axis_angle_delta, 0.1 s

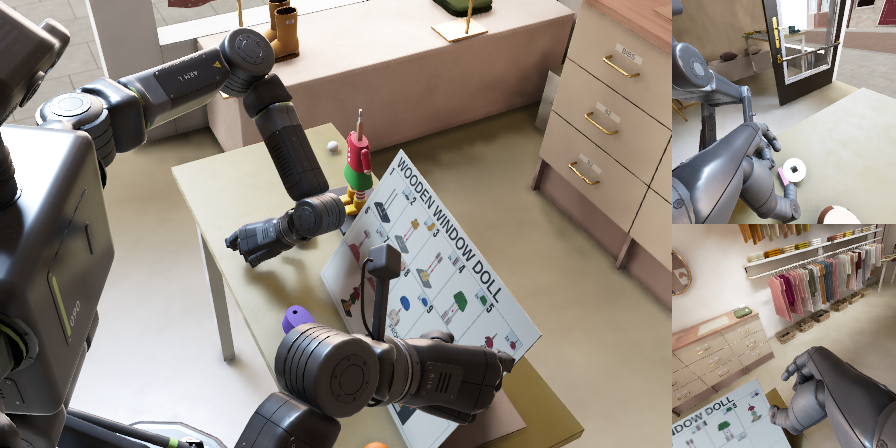R 571 -130 376, 28 71 -65, 93 -37 0, 24, tips 15 20 124, 15 74 125, 6 43 74, -10 40 66, -21 39 60. L 262 359 23, -11 47 -87, 97 23 0, 32, tips 16 -14 109, 16 -78 109, 7 -43 74, -10 -40 66, -21 -39 59. Base. Camera 424 -565 982, -1 72 -70, 100 2 1

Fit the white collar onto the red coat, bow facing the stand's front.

right position: 0.0 0.0 0.0; gripper: 2.4; thumb: 0.0 0.0 0.0; index: 0.0 0.0 0.0; middle: 0.0 0.0 0.0; little: 0.0 0.0 0.0
left position: -0.1 0.5 -0.9; rotation: 0.77 -0.62 -0.14 0.1; gripper: 3.0; thumb: 0.0 -0.1 -0.2; index: 0.0 0.1 -0.1; middle: 0.0 0.0 0.0; ring: 0.0 0.0 0.0; little: 0.0 0.0 0.0
base: 0.0 0.0 0.0
